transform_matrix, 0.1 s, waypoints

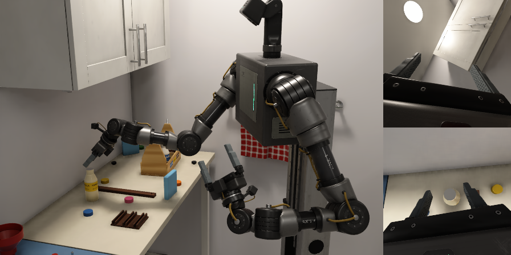R 734 -333 184, 64 -20 -74, -29 -96 0, 70. L 303 239 379, 26 -59 77, 56 -55 -62, 110. Base. Camera 556 1429 824, -15 -95 -28, -99 16 -1
right matrix: 0.711 -0.293 0.639 0.734 -0.215 -0.956 -0.199 -0.333 0.670 0.004 -0.743 0.184; gripper: 0.070
left matrix: -0.783 0.563 0.263 0.303 -0.593 -0.550 -0.587 0.239 -0.186 -0.616 0.765 0.379; gripper: 0.110
base: 0.000 0.000 0.000

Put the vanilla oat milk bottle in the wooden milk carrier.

right matrix: 0.711 -0.293 0.639 0.735 -0.215 -0.956 -0.199 -0.335 0.670 0.004 -0.743 0.165
left matrix: -0.785 0.560 0.265 0.303 -0.592 -0.552 -0.587 0.239 -0.183 -0.618 0.765 0.380
